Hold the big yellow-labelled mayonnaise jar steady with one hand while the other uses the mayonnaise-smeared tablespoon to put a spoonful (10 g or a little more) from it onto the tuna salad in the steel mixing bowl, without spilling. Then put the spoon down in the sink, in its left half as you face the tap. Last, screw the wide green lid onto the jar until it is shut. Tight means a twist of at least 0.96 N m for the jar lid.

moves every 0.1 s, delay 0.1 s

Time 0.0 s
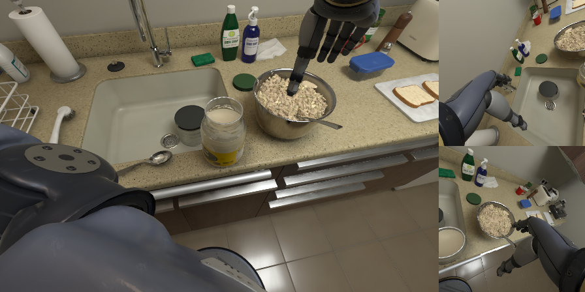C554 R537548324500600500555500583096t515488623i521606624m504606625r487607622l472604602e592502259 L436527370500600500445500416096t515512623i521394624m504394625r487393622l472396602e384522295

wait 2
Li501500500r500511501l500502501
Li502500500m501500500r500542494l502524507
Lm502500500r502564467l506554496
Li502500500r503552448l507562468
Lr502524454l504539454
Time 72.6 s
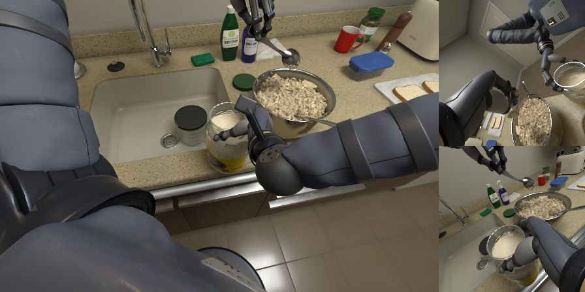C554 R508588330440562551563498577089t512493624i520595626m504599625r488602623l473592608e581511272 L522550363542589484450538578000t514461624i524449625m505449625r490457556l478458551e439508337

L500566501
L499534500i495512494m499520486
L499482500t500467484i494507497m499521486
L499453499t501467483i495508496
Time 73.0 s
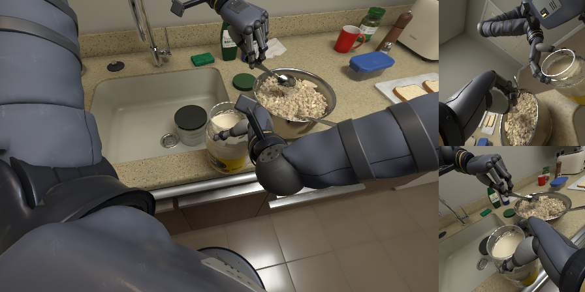C554 R508588329440562551563498577089t512493624i520594626m504599625r488602623l473592608e581511271 L522567363542589483450538577000t513461624i527451625m505448625r490457556l478458551e439514339

L499454498t502468484i495513494
L499472499i495516492
L500498501
L500541502i496519490
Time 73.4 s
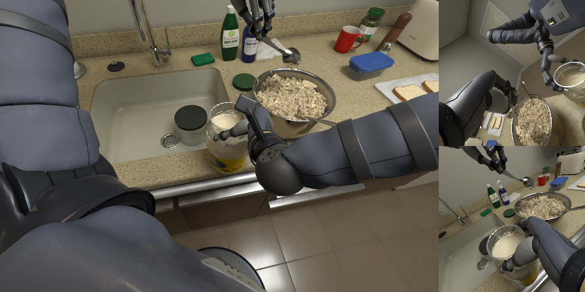C554 R508588330440562551563498577088t511493624i520594626m504599625r488602623l473592608e581511272 L522550363542589484450538578000t513460624i522448625m506449625r490457556l478458551e439508337

L499572501i495515493
L498556500
L499521499t502468484i495513494
hold
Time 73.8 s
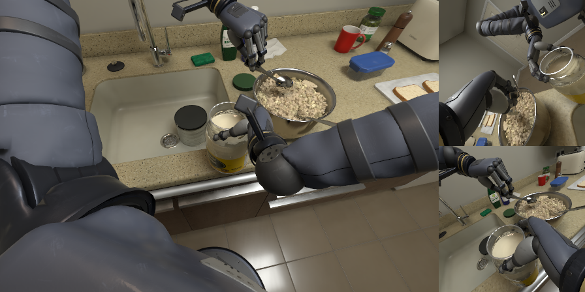C554 R508588329440562551563498578089t512493624i520594626m504599625r488602623l473592608e581511272 L522571363542589483450538578000t513461624i525449625m506448625r490457556l478458551e439515340

hold
L499499500
Lt503468484i494512494
hold
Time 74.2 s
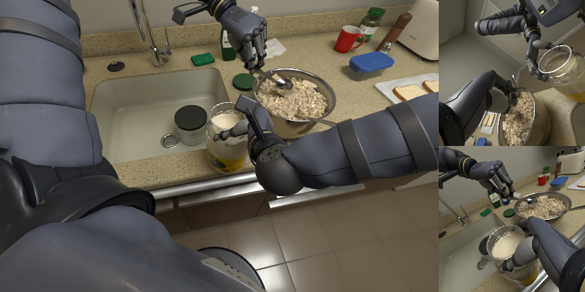C554 R508588330440562551563498577088t512493624i520594626m504599625r488602623l473592608e581511272 L522572363542589484450538578000t513461624i526450625m506448625r490457556l478458551e439515341

Li494514493
Li495516492
hold
hold
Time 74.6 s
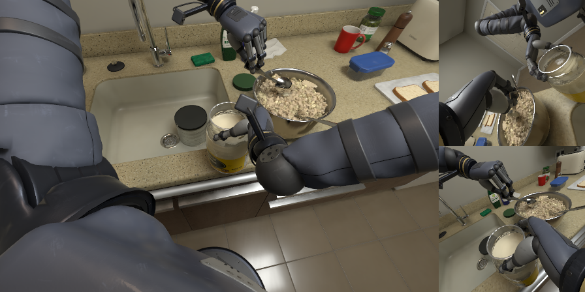C554 R508588330440562551563498577088t512493624i520594626m504599625r488602623l473592608e581511272 L522572363542589483450538578000t513461624i524449625m506449625r490457556l478458551e439515341

hold
Lt504467484i494515493
hold
hold
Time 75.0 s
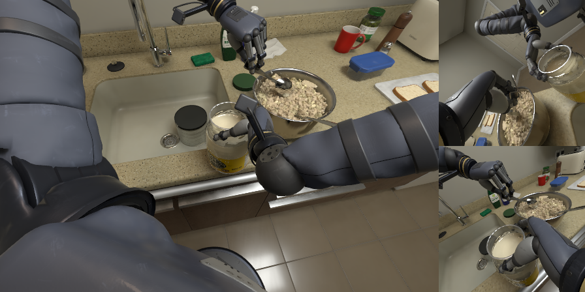C554 R508588330440562551563498577088t512493624i520594626m504599625r488602623l473592608e581511272 L522572363542589483450538578000t513461624i526450625m506449625r490457556l478458551e439515341

Lt504466483i493510495
hold
Lt505466482i493512494
Lt505467483i495517491
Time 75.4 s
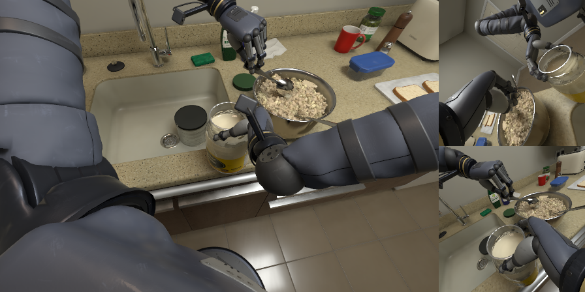C554 R508588330440562551563498577088t512494624i520595626m504599625r488602623l473592608e581511272 L522572363542589483450538578000t513461624i524449625m506449625r490457556l478458551e439515340

Li496520489
Li498523488m499519487
Lt502468483i496521489
Li495519490
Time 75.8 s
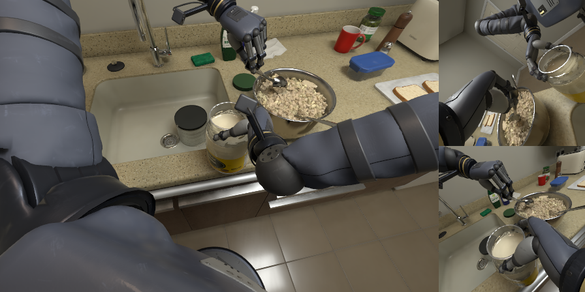C554 R508588330440562551563498577088t512494624i520595626m504599625r488602623l473592608e581511272 L522572363542589483450538578000t515461624i523448625m506450625r490457556l478458551e439515340

hold
Lt502467483i495517492
hold
hold
